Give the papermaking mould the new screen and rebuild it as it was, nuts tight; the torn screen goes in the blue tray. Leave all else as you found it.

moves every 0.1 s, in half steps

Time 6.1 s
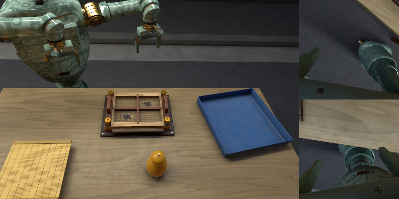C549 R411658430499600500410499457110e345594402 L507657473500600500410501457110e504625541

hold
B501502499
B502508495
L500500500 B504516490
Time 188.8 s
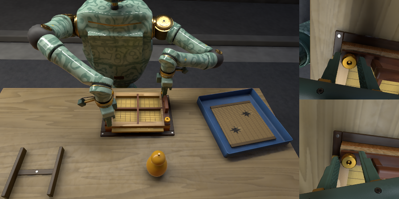C549 R465683375499600500460500592038e407605412 L529683419500600500501500400034e590649451

R501498503498510499500
hold
R500498500500500500500 L500498500499500502500
R500498500
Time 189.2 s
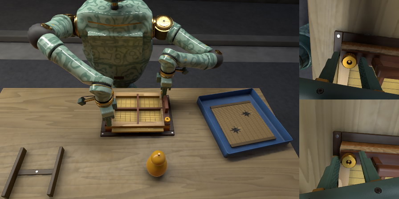C549 R465683375500600500465500594038e408604413 L529683419500600500495500400039e590650451

hold
hold
R499500502500474500500 L501500503500474500500e499500502
R499500502500446500500 L501500503500446500500
R499498502500416500500 L500500500501416498500
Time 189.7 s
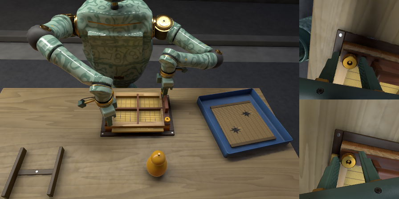C549 R465683375500600500452500588038e406606412 L529683419500600500509500400039e590649451

R499498502500394500500 L498498499501394498500
R498500499500384500500 L498498499500384500500
R500500500497382501500 L499498502500382500500
R500500500497382501500 L501498503500380500500
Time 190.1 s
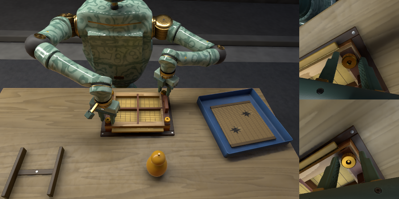C549 R465683375500600500401500516038e402614409 L529683419500600500584500446039e591643451

R499500502500382500500 L499498502500380500500
R499500502500382500500 L500500500502382501500
R500500500499380502500 L500500500502382501500
R500500500499380502500 L500498500501382498500
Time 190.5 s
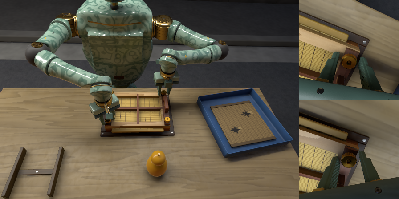C549 R465683375501600500419501442038e400622408 L529683418500600500598500521039e592637452

R499500502500382500500 L499498502501382498500
R499500502500384500500 L499498502500382500500
R499500502498382499500 L500500500500382500500
R502498501497382501500 L500500500500382500500
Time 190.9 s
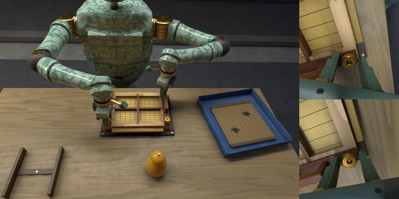C549 R465683375501600501495501400038e400630407 L529683419500600500544500590039e593632452

R500498500499382502500 L500498500503380499500
R499500502500382500500 L502498501503382499500
R499502502500382500500 L499500502500384500500
R499500502497384501500 L499498502500382500500
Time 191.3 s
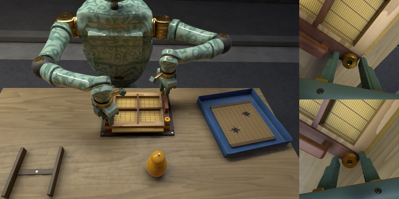C549 R465683375500600501582500443038e401638407 L529683418500600500448500585039e593628453

R499500502497382501500 L500498500500380500500
R500500500500380500500 L500498500500380500500
R500500500500382500500 L499498502500384500500
R499500502500384500500 L499500502502384501500
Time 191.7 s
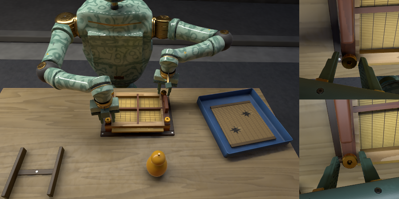C549 R465683375500600501596500529038e403644408 L529683418500600500401500512039e592624453

R499500502499382502500 L500500500502382501500
R502500501499382502500 L500498500501380498500
R502498501500388500500e506510502 L500498500501386498500
R499498502500408500500 L499498502500408500500
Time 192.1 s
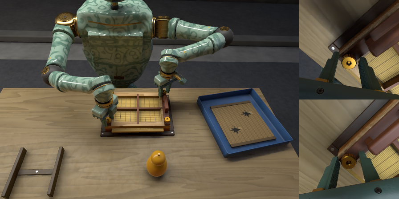C549 R466683375500600500538500592038e405649409 L529683418500600500428500430039e592620453

R497498501500432500474 L499498502500434500474
R499500502500464500500 L499500502500464500500
hold
hold
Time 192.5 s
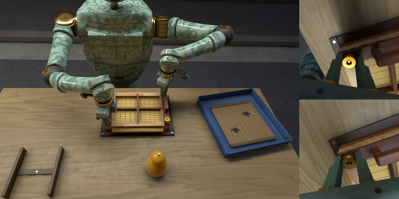C549 R465683375499600500507500600025e406651409 L529683418500600500454500411026e591618453

hold
R501500503500500500500
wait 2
R501500503500526500500 L500500500500524500500
R501500503500554500500 L500500500500554500500
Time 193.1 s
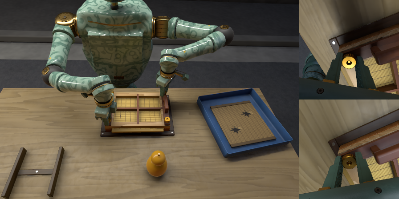C549 R465683375499600500519500598025e405650409 L529683418500600500443500418026e592619453

R501500503500582500500 L500500500500582500500
R502500501501606498500 L500500500499604502500
R502500501501616498500 L499500502499616502500
R500500500500616500500 L499500502499618502500
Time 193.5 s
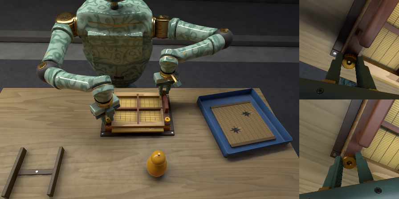C549 R466683375499600501583500556025e403643408 L529683418501600500402501482026e592622453

R500500500499618497500 L499500502499618502500
R498500499498618499500 L500500500499618502500
R498498499500616500500 L499500502499616502500
R498498499499616497500 L499500502499616502500
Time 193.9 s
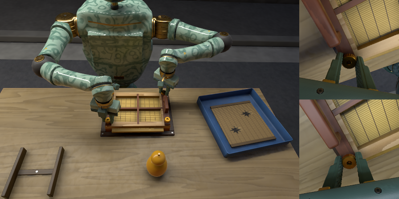C549 R466683375500600501596500471025e401636407 L529683418501600500424501565026e592626452

R498498499498616499500 L499500502501616503500
R498498499498618499500 L499500502501618503500
R498498499498616499500 L499500502501616503500
R497498501498616499500 L499500502501616503500
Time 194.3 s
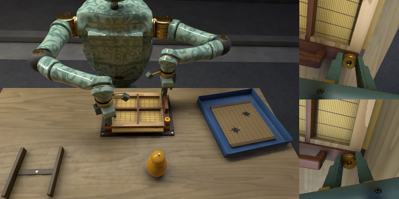C549 R466683375500600501538501407025e401628407 L529683418501600500503500600026e592631452

R497498501498616499500 L499500502501616503500
R497498501498614499500 L500500504501614503500
R497498501498592499500 L500498504501592503500
R497498503498564499500 L500498504502564501500
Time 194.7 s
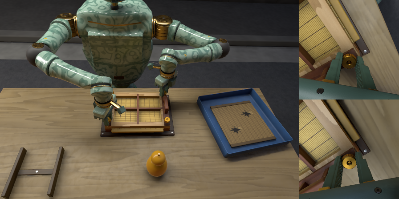C549 R466683375500600500463500407025e401622408 L529683418501600499570500571026e592635452

R497498503498534499500 L498498504502536501500
hold
hold
R498496504500520500500 L500498504502518501500
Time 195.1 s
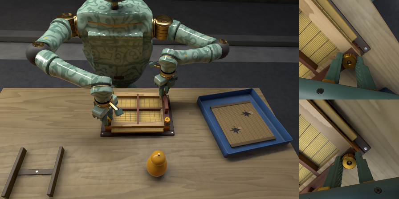C549 R466683375500600500452500412025e401621408 L529683418501600499579500562026e592636452

R498496504500544500500 L500498504502544501500
R498496504500570500500 L500498504502572501500
R498496504500592500500 L498498504502594501500
R498496504500604500500 L498498504502604501500
